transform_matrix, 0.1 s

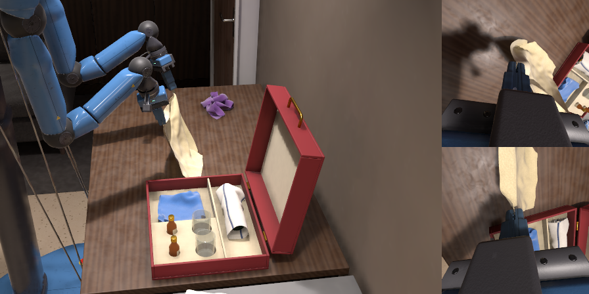R 435 -12 231, 27 18 -95, 96 -2 27, 2. L 491 231 239, 34 -21 -92, 35 -88 33, 1. Base. Camera 359 -1693 1172, 14 84 -53, 99 -16 1
right matrix: -0.029 0.962 0.270 0.435 0.984 -0.019 0.175 -0.012 0.174 0.271 -0.947 0.231; gripper: 0.002
left matrix: 0.873 0.350 0.338 0.491 0.432 -0.878 -0.205 0.231 0.225 0.325 -0.918 0.239; gripper: 0.001
base: 0.000 0.000 0.000

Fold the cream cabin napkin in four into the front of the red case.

right matrix: -0.043 0.955 0.295 0.435 0.982 -0.015 0.190 -0.019 0.186 0.297 -0.936 0.245; gripper: 0.004
left matrix: 0.810 0.478 0.339 0.483 0.563 -0.795 -0.224 0.228 0.162 0.372 -0.914 0.251; gripper: 0.000
